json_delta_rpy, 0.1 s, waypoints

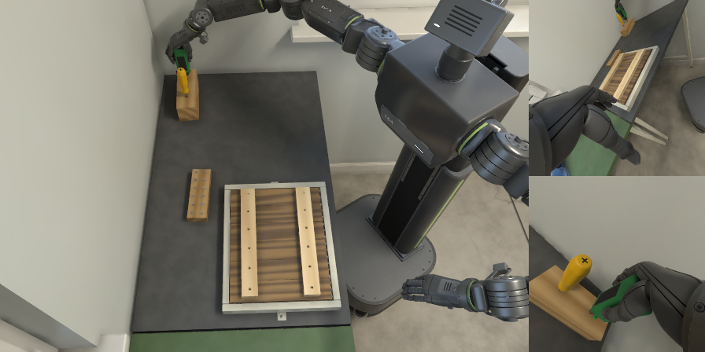R 441 -726 955, 0 -1 -100, 90 -44 0, 40, tips 13 15 106, 19 68 106, 3 69 107, -11 67 103, -26 69 94. L 332 341 1018, 0 0 -100, -50 87 0, 81, tips 13 10 103, 18 -89 104, 3 -90 105, -11 -90 102, -24 -88 86. Base. Camera 808 406 1993, -28 -46 -84, -85 53 0

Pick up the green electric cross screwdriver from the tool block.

{"right": {"position": {"x": 0.3, "y": -0.4, "z": 0.3}, "rotation": {"roll": 0.2, "pitch": 0.4, "yaw": 0.5}, "grip": 0.28, "thumb": {"thumb_x": 0.0, "thumb_y": 26.0, "thumb_z": -3.0}, "index": {"index_x": 1.0, "index_y": -8.0, "index_z": 1.0}, "middle": {"middle_x": 0.0, "middle_y": -10.0, "middle_z": 1.0}, "ring": {"ring_x": -1.0, "ring_y": -10.0, "ring_z": 1.0}, "little": {"little_x": -1.0, "little_y": -13.0, "little_z": 1.0}}, "left": {"position": {"x": 0.2, "y": -0.2, "z": 0.0}, "rotation": {"roll": 0.2, "pitch": 0.2, "yaw": 0.3}}, "base": {"forward": 0.2, "left": 0.7, "turn_left": 0.0}}
